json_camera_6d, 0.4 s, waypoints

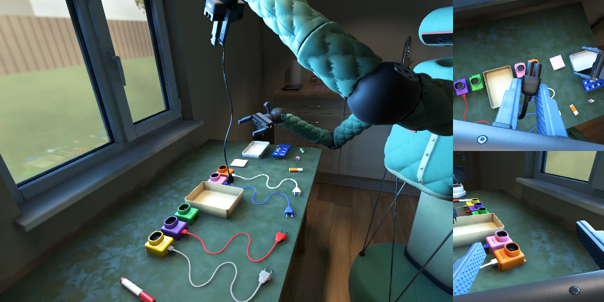R 108 -119 1243, -83 35 -43, -55 -56 62, 110. L -26 -359 792, -22 63 75, 81 -31 50, 19. Camera 603, -9 -91 -40
{"right": {"position": [0.108, -0.119, 1.243], "rotation": [0.019, -0.753, -0.658, -0.552, -0.556, 0.621], "gripper": 0.110}, "left": {"position": [-0.026, -0.359, 0.792], "rotation": [-0.546, -0.714, 0.439, 0.808, -0.309, 0.502], "gripper": 0.019}}

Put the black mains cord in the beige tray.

{"right": {"position": [0.108, -0.119, 1.243], "rotation": [0.021, -0.753, -0.658, -0.552, -0.557, 0.620], "gripper": 0.110}, "left": {"position": [-0.082, -0.348, 0.818], "rotation": [-0.535, -0.720, 0.442, 0.814, -0.300, 0.497], "gripper": 0.000}}
